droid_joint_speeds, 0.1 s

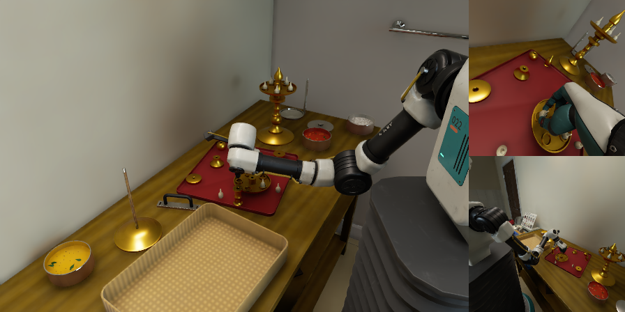R joints 19 16 84 -22 -101 95, 448 -451 55, 10 -2 -99, -21 -98 0, 4, tips 15 32 124, 16 59 125, 6 44 66, -10 41 59, -22 40 54. Torso joints 362. Base. Camera 423 505 728, 4 -84 -54, -100 -3 -2

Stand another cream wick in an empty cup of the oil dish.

[-0.04, -0.02, -0.07, -0.01, 0.10, 0.05, 1.00, 0.000, 0.000, 0.000, 0.000, 0.000, 0.000, 0.000, 0.000, 0.000, 0.000, 0.000, 0.000, 0.000, 0.000, 0.000, 0.000, 0.000, 0.000, 0.00]
